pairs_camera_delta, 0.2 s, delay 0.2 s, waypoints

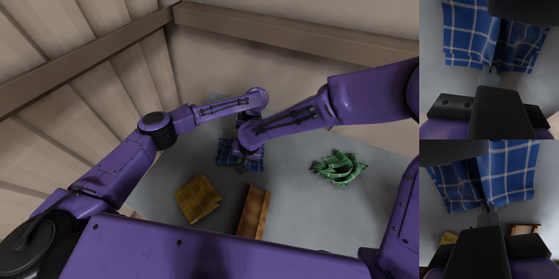R 129 91 608, 1 53 85, 98 17 -12, 4. L 155 -9 676, -1 62 78, -98 -18 12, 3. Base. Head 9 56. Camera 601, 0 -56 -83

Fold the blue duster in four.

R: position x=+7 y=-8 z=-14 rotation rx=+0.1 ry=+0.0 rz=-0.2 | L: position x=+8 y=-8 z=-15 grip=+1 | base forward=+1 left=+0 turn_left=+0.0 | head pan=+0.0 tilt=-0.1
